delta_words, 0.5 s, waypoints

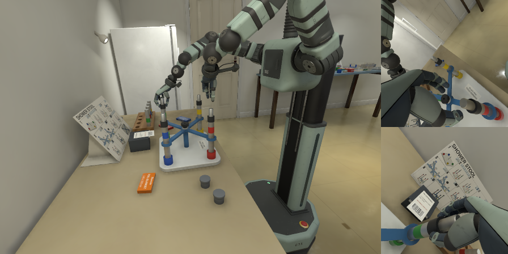R -172 289 1004, -2 100 3, -99 -1 -14, 25, tips 12 20 104, 20 57 105, 5 59 105, -9 36 47. L 77 199 772, 2 100 0, 14 -1 -99, 45, tips 13 -10 104, 20 -69 105, 5 -68 105, -8 -33 55. Base. Camera 521, -2 40 92, 100 5 0

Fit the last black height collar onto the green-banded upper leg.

R right 0 tipaway 0 open 3t500499500i500502500m500501500r500499501 L near 1 tipleft 1 close 1t500500500i500500500r500500500 B500500500
